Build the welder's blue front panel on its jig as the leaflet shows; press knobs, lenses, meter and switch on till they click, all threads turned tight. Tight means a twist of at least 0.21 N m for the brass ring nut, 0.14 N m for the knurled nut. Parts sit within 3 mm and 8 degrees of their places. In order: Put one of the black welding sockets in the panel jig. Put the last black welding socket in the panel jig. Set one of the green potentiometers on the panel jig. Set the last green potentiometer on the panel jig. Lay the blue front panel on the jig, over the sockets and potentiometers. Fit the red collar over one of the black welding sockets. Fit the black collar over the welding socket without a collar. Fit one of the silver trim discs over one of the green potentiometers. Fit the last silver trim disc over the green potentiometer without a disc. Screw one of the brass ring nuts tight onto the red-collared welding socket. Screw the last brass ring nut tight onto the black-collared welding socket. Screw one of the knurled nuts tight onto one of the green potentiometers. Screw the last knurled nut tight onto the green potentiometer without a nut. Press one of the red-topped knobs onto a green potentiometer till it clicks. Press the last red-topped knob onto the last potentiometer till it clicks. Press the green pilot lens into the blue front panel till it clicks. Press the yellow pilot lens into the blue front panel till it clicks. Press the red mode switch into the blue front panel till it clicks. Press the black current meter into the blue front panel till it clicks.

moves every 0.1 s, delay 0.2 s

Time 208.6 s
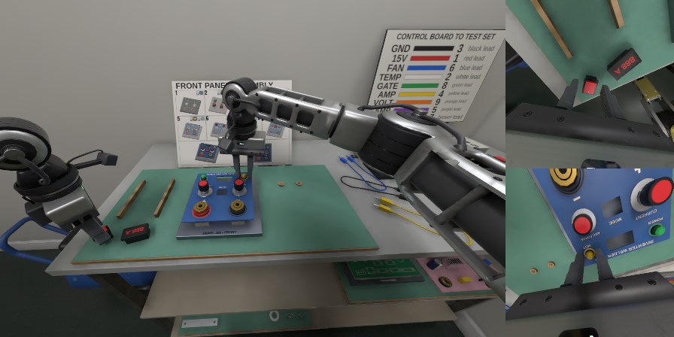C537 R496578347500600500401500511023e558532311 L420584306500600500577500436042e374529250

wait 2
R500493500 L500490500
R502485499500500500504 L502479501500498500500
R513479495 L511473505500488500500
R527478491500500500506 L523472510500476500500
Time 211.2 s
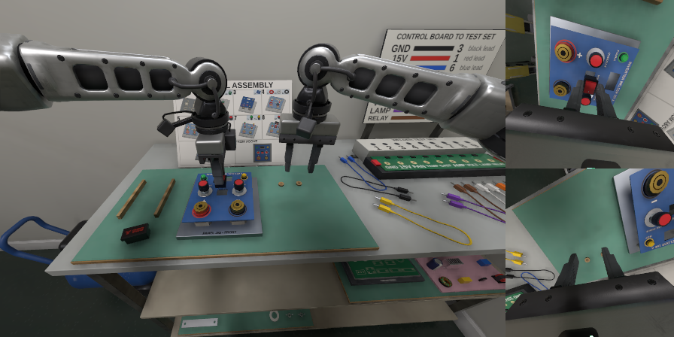C537 R530564335501600500401501511044e592522301 L482570332500600500496500600024e420508296

hold
hold
L500501500
hold
L500503499
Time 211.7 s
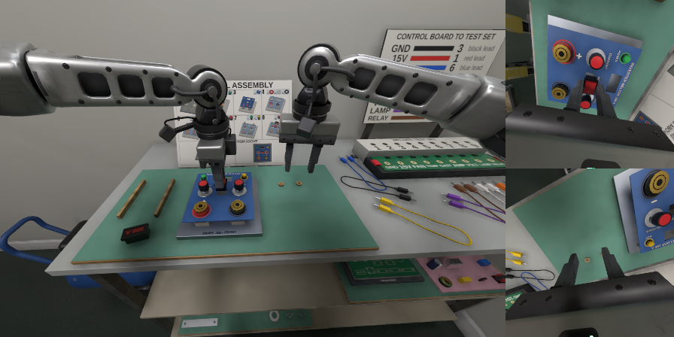C537 R530564335501600500401501511044e592522301 L482571332500600500496500600024e420509297

L500504499
L500506500
L500506500
L500506500
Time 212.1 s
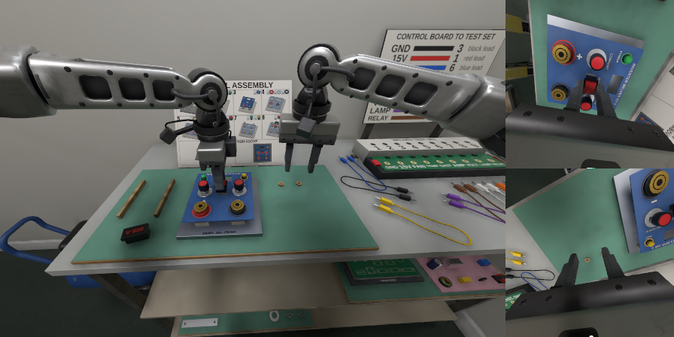C537 R530564335501600500401501511044e592522301 L482573332500600500496500600024e420509297

L500505500
L499505500
L499505500
L500505500
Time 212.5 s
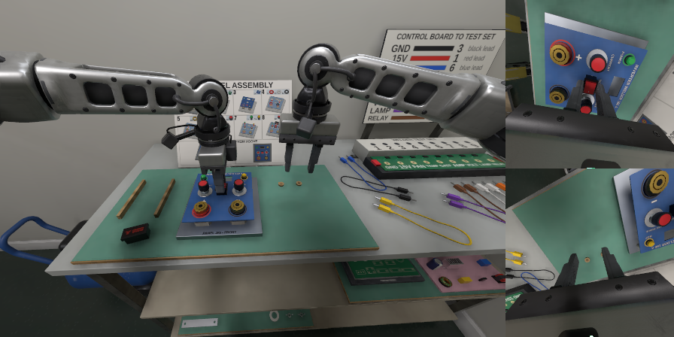C537 R530564335501600500401501511044e592522301 L482575332500600500496500600024e420510297

L500505500
L500506500
L500506500
L500505500
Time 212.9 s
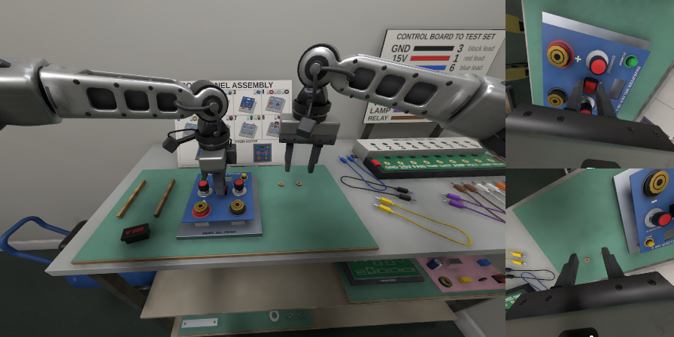C537 R530564335501600500401501511044e592522301 L482577332500600500496500600024e420511297

L500505500
L500506500
L500507500
R500501500 L500509500
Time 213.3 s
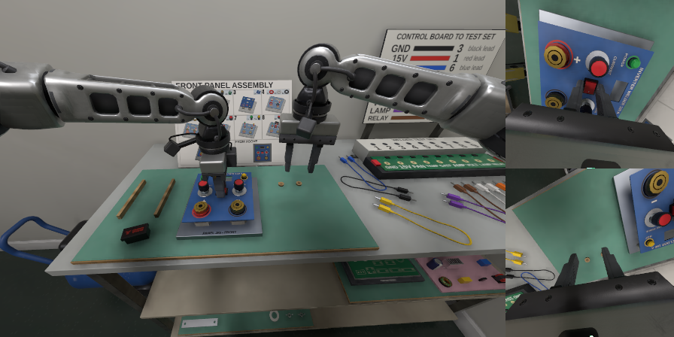C537 R530564335501600500401501511044e592522301 L482579332500600500496500600024e420512298

R500501501 L500500501500500500500
R500500501 L500500500
hold
hold
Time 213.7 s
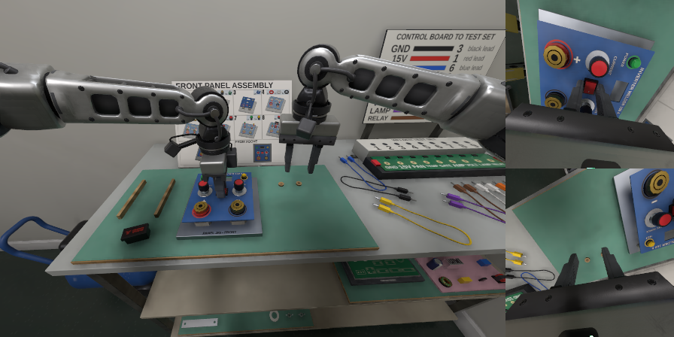C537 R530564335501600500401501511044e592522301 L482580332500600500496500600024e420512298

hold
hold
L500499500500500500510
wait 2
L500494500
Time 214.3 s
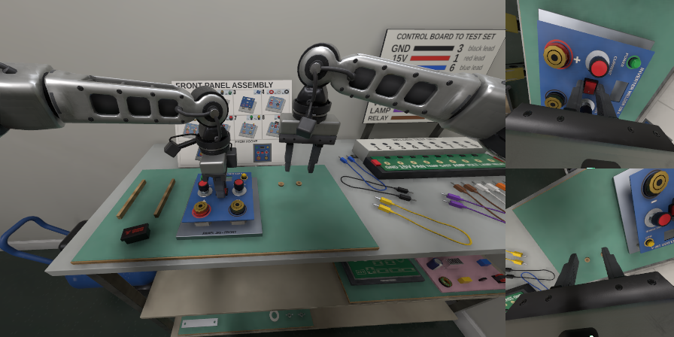C537 R530564335501600500401501511044e592522301 L482580332500600500496500600032e420512298

L500485500
L500479500500502500500
L500479500500506500500
L493483497500516501500
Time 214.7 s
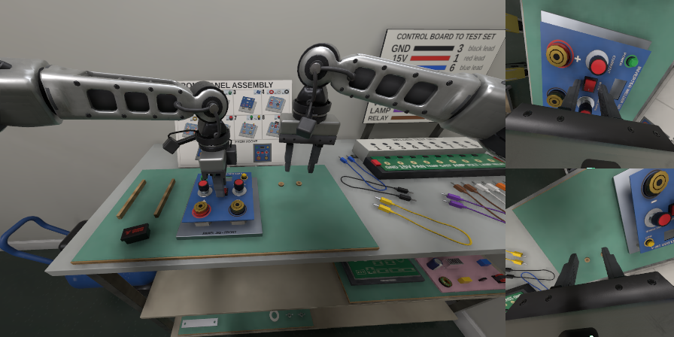C537 R530564335501600500401501511044e592522301 L482578332500600500496500600034e420511297

L483488491500527500503
L477493487499536500500
L475496486499541500500
L476498486500544500500
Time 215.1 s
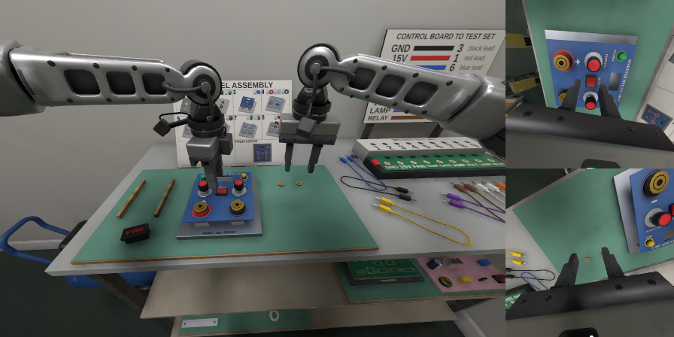C537 R530564335500600500401500511044e592522301 L479569330500600500519500598037e416509295

L476500487500544500500
L476501487500544500500
L476501487500544501503e478506485
L476502486500544501500e479505484
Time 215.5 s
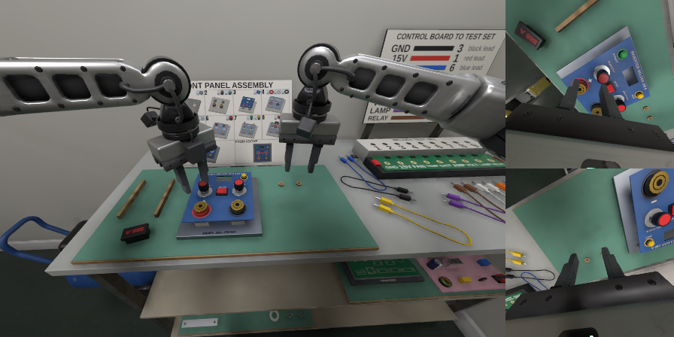C537 R530564335500600500401501511044e592522301 L469568325500600500573500568037e405512290

L476503487500544500503e479507483
L476503487500544500500
L475504487500544500500
L476505486500545500500
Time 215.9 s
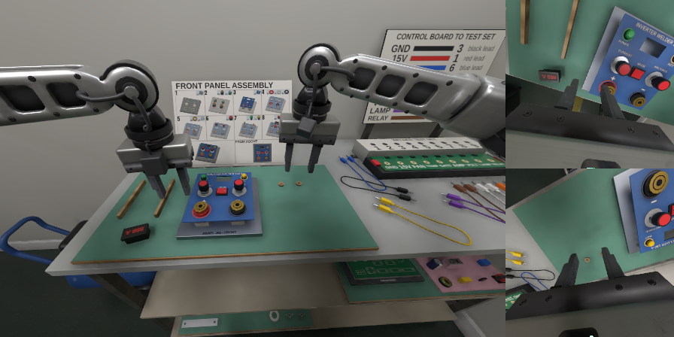C537 R530564335500600500401500511044e592522301 L458569319500600501600500510041e396515283

L476506487500545500503
L476507487500544501500
L477508487499542501500
L479509488499538500500e486508479
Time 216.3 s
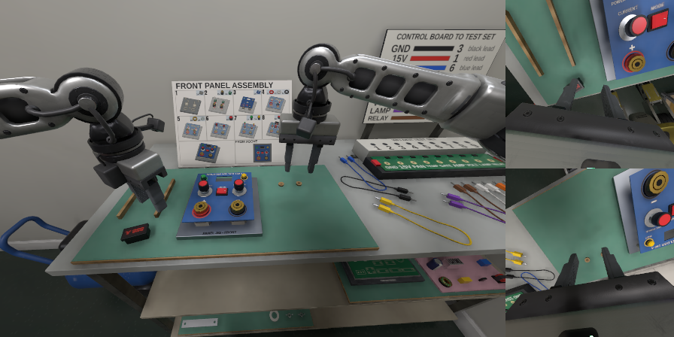C537 R530564335500600500401501511044e592522301 L448571313501600501585500447044e387520274

L483510490500532500500e489505481
L488510493500523500500
L493509496500514500500
L496507498500507500500
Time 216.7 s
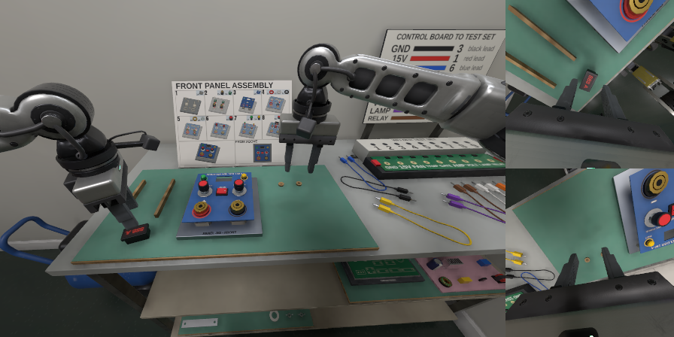C537 R530564335501600500401501511044e592522301 L439575308500600500544500410044e381524265

hold
hold
L500501501
L500506501
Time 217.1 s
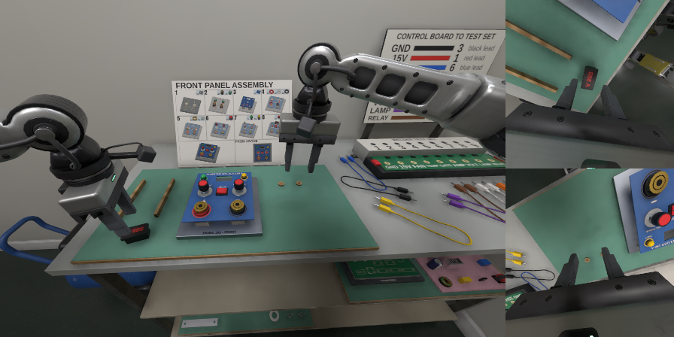C537 R530564335501600500401501511044e592522301 L437577307501600500531500405044e379525263

L499513501
L499517501
L500517500
L500513500
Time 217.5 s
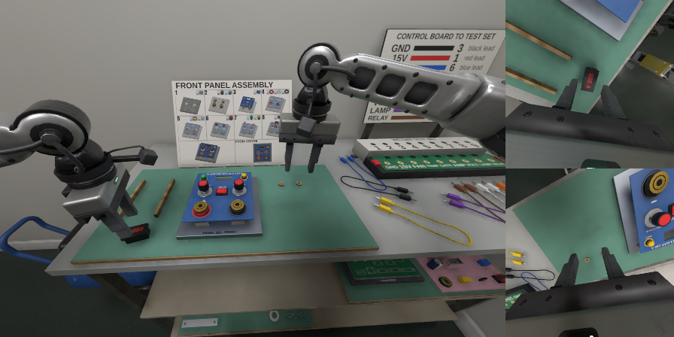C537 R530564335501600500401501511044e592522301 L437579307500600500531500405044e379526263

L500509500
hold
hold
L500500500
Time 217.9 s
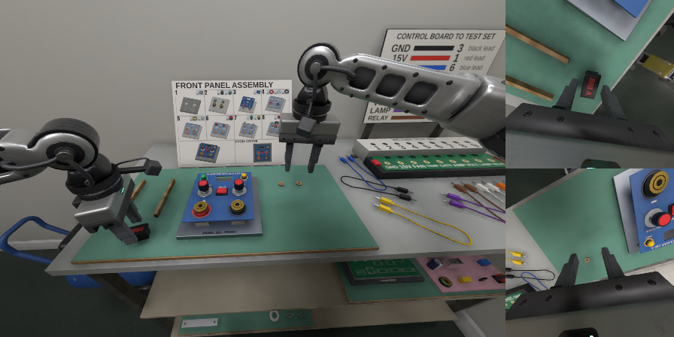C537 R530564335501600500401501511044e592522301 L437586308500600500531500405044e379528263

L500500500500500500474
hold
hold
hold
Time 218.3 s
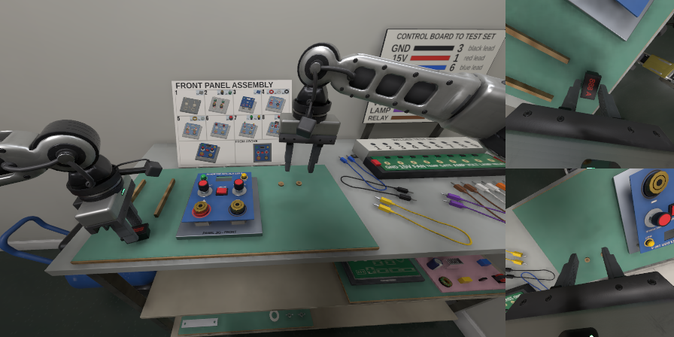C537 R530564335501600500401501511044e592522301 L437586308500600500531500405027e379528263

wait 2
L500490500500498500500
L502480501499493500500
L510474508498479500500
L520474516497466500500
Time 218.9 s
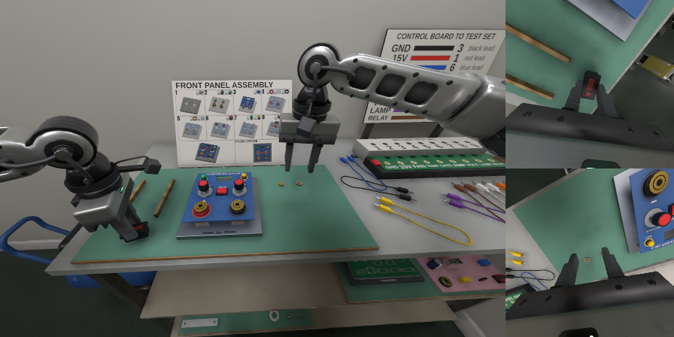C537 R530564335501600500401501511044e592522301 L437583308501600500533500406027e379528263

L525476520497459500500e520482529
L526478520497456500500
L525481520498455499500
L525484520498455498500
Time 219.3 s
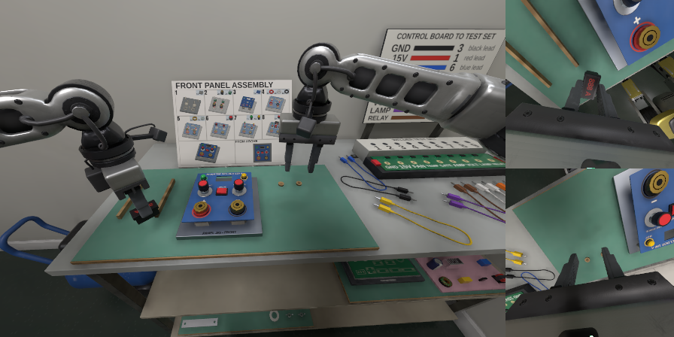C537 R530564335501600500401501511044e592522301 L445573314501600496575497434027e385522272

L525486520498454497500
L526487520498454497500e518488515
L526489521499455497500e519486514
L525490521500455497500
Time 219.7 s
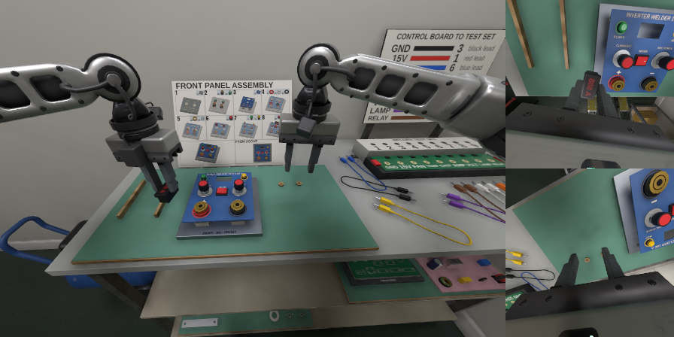C537 R530564335501600500401501511044e592522301 L454567321506600495599493486027e393517281

L525492521500455497500
L525493522500455497500
L524496522501455497500
L524500522502454497500
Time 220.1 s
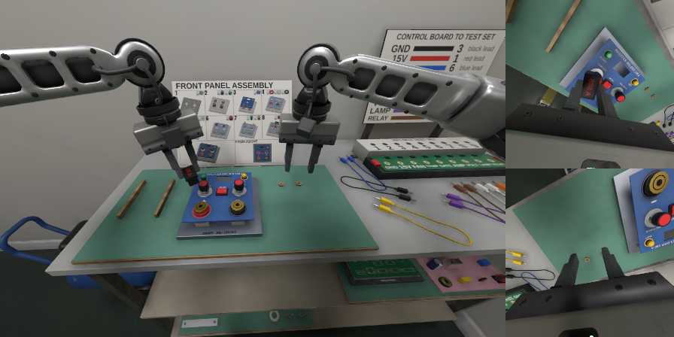C537 R530564335501600500401501511044e592522301 L465562330512599500586489551027e401513287

L523504522502455497500
L522509521502457497500
L518517517502465498500
L513523512502474499500
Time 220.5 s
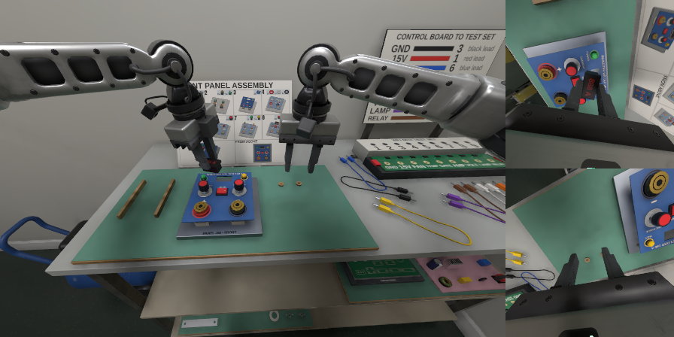C537 R530564335501600500401501511044e592522301 L476562340513599511535485592027e410509292

L507521507502485499500e509502505
L502515502501494500500
L500507500
hold
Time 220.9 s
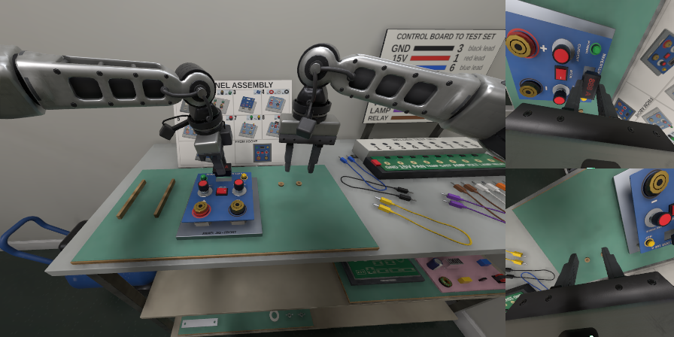C537 R530564335501600500401501511044e592522301 L482571346509598518496482598027e417509296

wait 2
L500501500
L500502500
L500504500
L500504500
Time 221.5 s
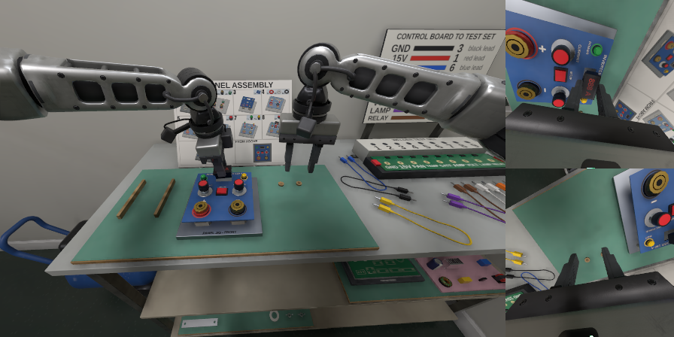C537 R530564335501600500401501511044e592522301 L482572345509598518495482598027e417510296

L499504500
L499502499
L498501498
L497500497
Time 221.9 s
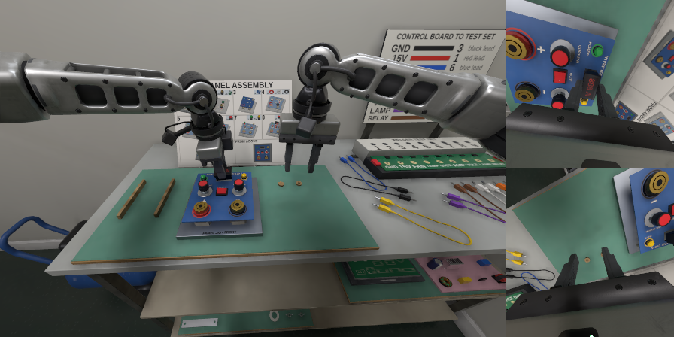C537 R530564335501600500401501511044e592522301 L482574345509598518496482598027e417511296

hold
L498501499
L498502500498499501500
L499504500496499502500
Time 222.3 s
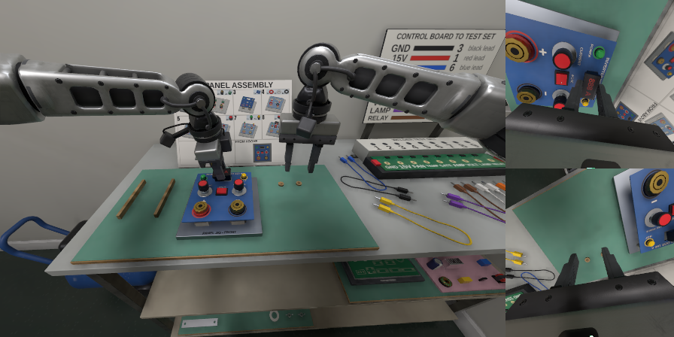C537 R530564335500600500401501511044e592522301 L481574345509598519495482598027e416511295

L499505500494500503500
L500506501493500504500
L500507501492500504500
L500506501492500504500
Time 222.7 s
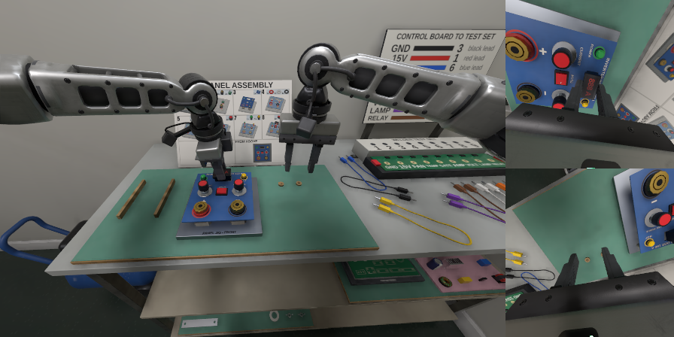C537 R530564335501600500401501511044e592522301 L481575345508599514495486599027e418511297

L500505501493500504500
L501505501494500504500
L500505501496500502500
L500505501
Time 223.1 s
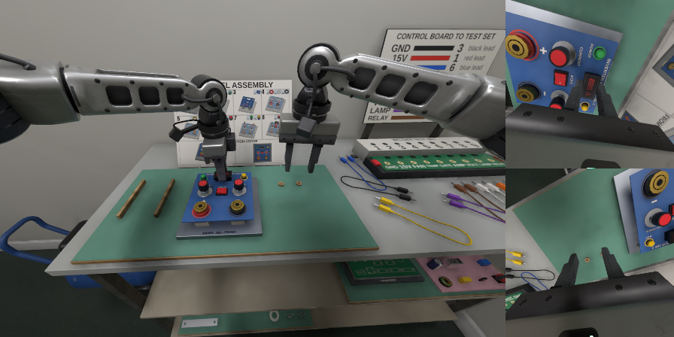C537 R530564335501600500401501511044e592522301 L482577346502600503496497600027e424513300

L500505500500500500500
L500506500
L500508500
L500510500
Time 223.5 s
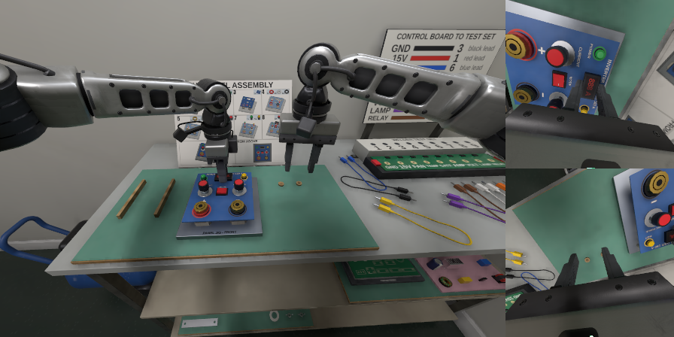C537 R530564335501600500401501511044e592522301 L482579346500600500496500600027e426514301

R500501501 L500512500
L500514500
L500500501
hold
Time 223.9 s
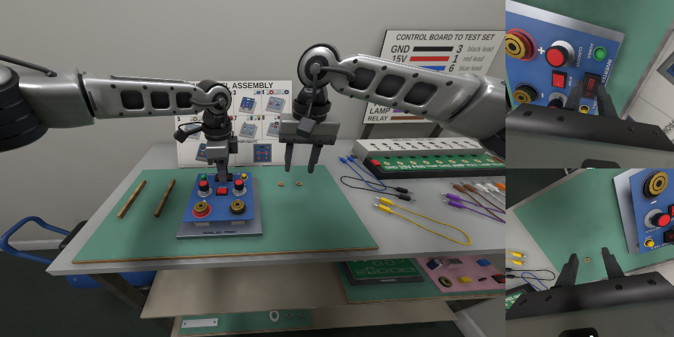C537 R530564335501600500401501511044e592522301 L482579346500600500496500600027e426515301

hold
hold
hold
hold
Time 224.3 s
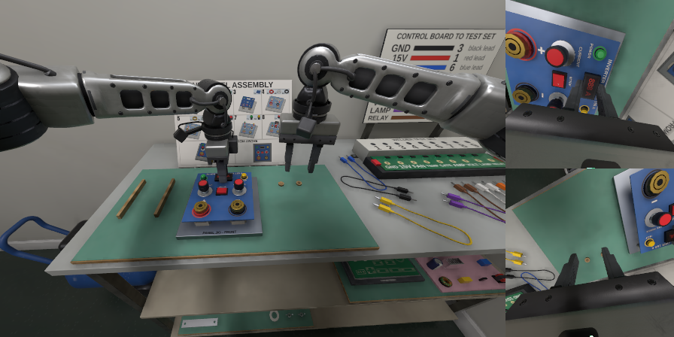C537 R530564335501600500401501511044e592522301 L482579346500600500496500600027e426514301

L500500500500500500510
hold
hold
L500500500
L500497500
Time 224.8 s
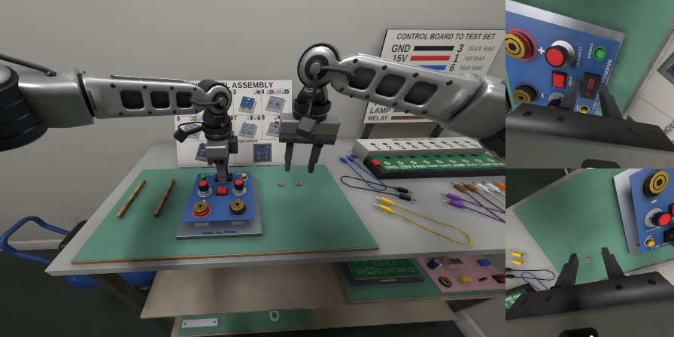C537 R530564335501600500401501511044e592522301 L482579346500600500496500600037e426514301

L500489500
L495479498
L480472494
L465471489500500500503
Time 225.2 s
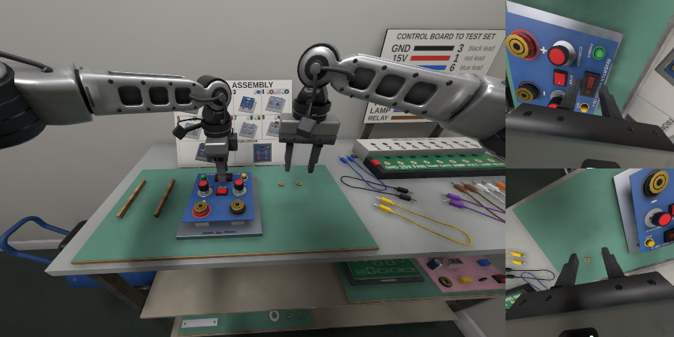C537 R530564335501600500401501511044e592522301 L482576346500600500496500600037e426514301

L456476486
L453481484
L450486484
L449490484500500500504
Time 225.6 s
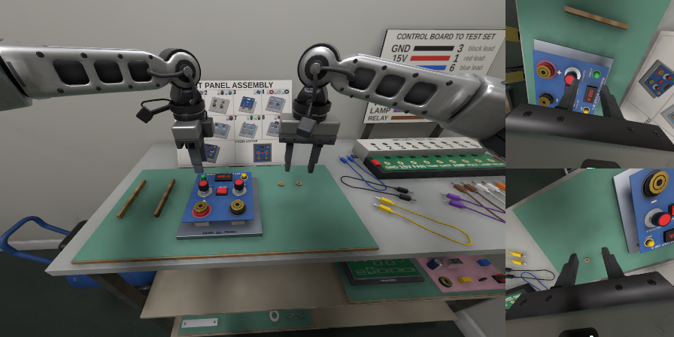C537 R530564335500600500401501511044e592522301 L466565341500600500496500600040e415508294

L450494484
L454497484
L461502487
L470506490
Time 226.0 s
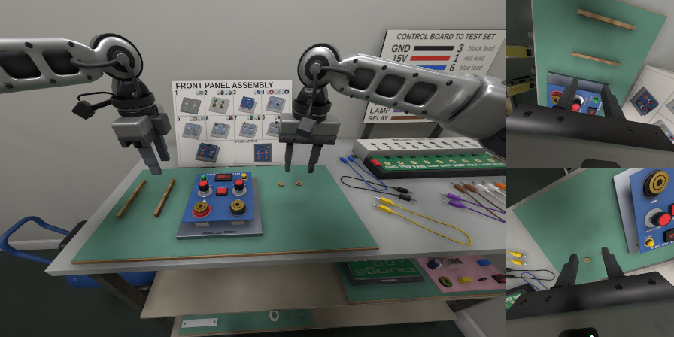C537 R530564335500600500401501511044e592522301 L445561334500600501496499600044e398509282

R500500500 L481508494
L491507497
L497504500
hold
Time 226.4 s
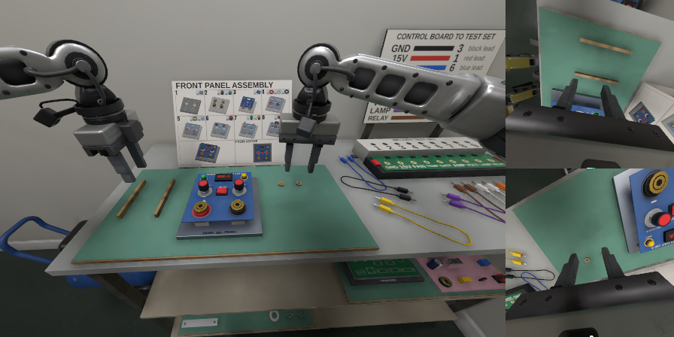C537 R530564335501600500401501511044e592522301 L434563331500600501496499600044e389512274

L500501500
hold
hold
hold
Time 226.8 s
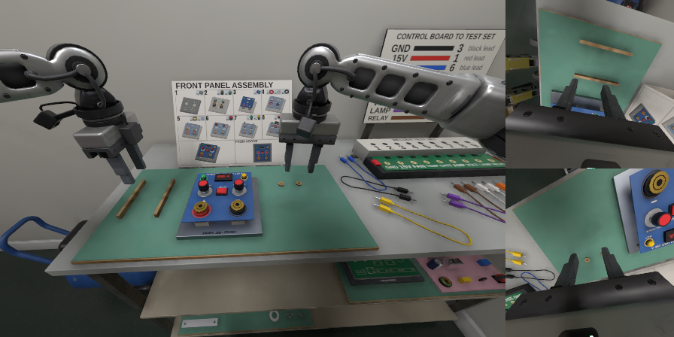C537 R530564335501600500401501511044e592522301 L434564331500600500496500600044e389513274

hold
hold
hold
hold
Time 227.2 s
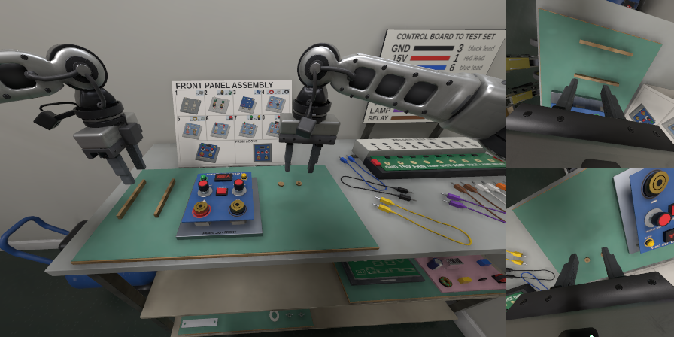C537 R530564335501600500401501511044e592522301 L434564331500600500496500600044e389513274

hold
hold
hold
hold
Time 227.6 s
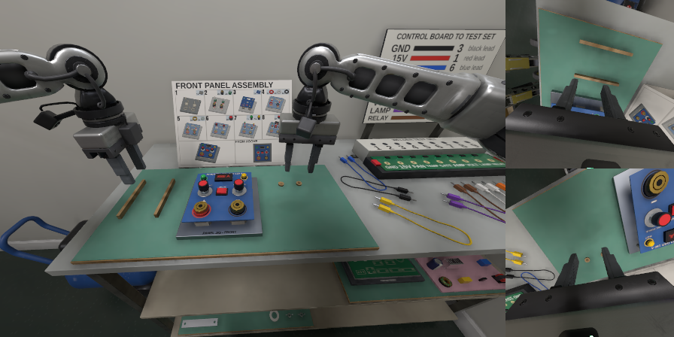C537 R530564335501600500401501511044e592522301 L434564331500600500496500600044e389513274

done
